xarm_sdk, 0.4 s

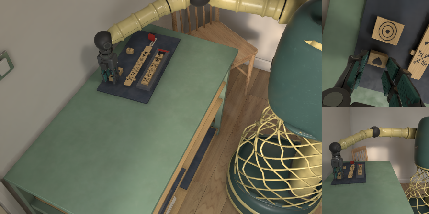R 925 139 41, 0 0 -100, -100 -1 0, 39. Camera 231 1181 1272, 25 -59 -77, -94 -35 -3
arm.set_servo_cartesian([924.9, 139.2, 41.2, -179.9, 0.2, -89.6])
arm.set_gripper_position(300)

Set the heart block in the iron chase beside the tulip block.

arm.set_servo_cartesian([925.1, 139.1, 46.9, -179.9, 0.2, -89.5])
arm.set_gripper_position(194)
